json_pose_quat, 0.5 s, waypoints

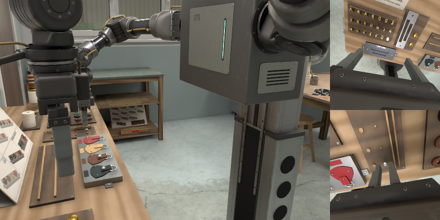R 423 -533 44, 0 0 -100, -4 -100 0, 19. L 535 249 273, 0 0 -100, 0 -100 0, 110. Base. Camera 539 655 450, -38 -88 -29, -92 39 1
{"right": {"position": [0.423, -0.533, 0.044], "rotation": [0.001, -1.000, 0.021, 0.000], "gripper": 0.019}, "left": {"position": [0.535, 0.249, 0.273], "rotation": [0.000, 1.000, 0.000, 0.000], "gripper": 0.110}, "base": [0.000, 0.000, 0.000]}

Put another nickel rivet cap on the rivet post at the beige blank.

{"right": {"position": [0.422, -0.531, 0.021]}, "left": {"position": [0.535, 0.249, 0.272]}}
